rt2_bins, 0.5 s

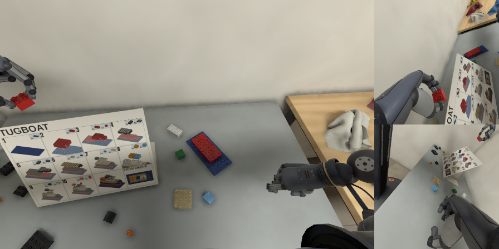R 245 -320 113, 0 -1 -100, 27 96 0, 22, tips 17 21 106, 17 72 107, 6 43 74, -10 40 66, -21 39 59. L 472 338 378, 2 -3 -100, -69 73 -3, 26, tips 15 -27 124, 23 -67 125, 6 -67 125, -10 -43 56, -22 -42 50. Base. Camera 124 -10 667, 60 -8 -79, -13 -99 0

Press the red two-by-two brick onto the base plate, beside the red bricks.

0 128 128 128 128 128 128 195 128 128 128 128 128 128 128 128 128 128 128 128 128 128 128 116 34 115 128 128 117 226 128 128 128 128 128 128 128 128 128 128 128 128 128 128 128 128 128 128
